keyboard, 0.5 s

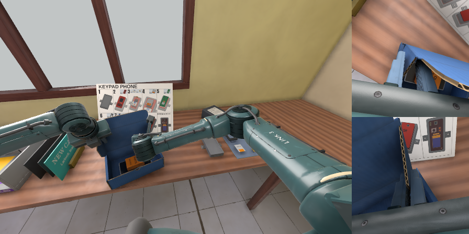R -123 404 420, -14 54 83, 99 2 15, 4. L -299 367 345, -19 88 43, 85 -7 52, 19. Base. Head -14 35. Camera 541, 0 58 82, 100 0 0

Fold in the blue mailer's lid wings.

R> d7 f22 s18 i18 j7 x1 L> d11 f25 s26 i18 j7 x1
